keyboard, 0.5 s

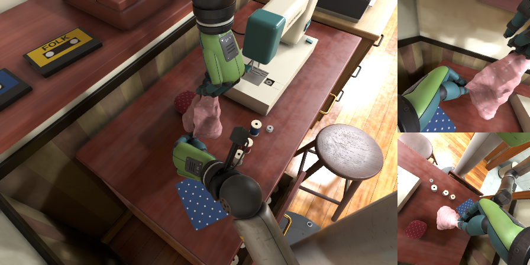R 18 359 367, -38 88 28, 64 47 -61, 0, tips 16 42 124, 22 52 126, 5 48 126, -13 47 121, -28 49 109. L -22 503 313, 7 61 79, 99 8 -14, 0, tips 15 -47 124, 22 -56 127, 6 -50 126, -13 -47 121, -28 -49 110. Camera 648, -1 83 55, 100 2 0

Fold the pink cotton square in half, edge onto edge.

R> a1 f8 w1 k7 e17 j6 L> a27 r25 s34 k8 q5 j7 thumb 0 0 1
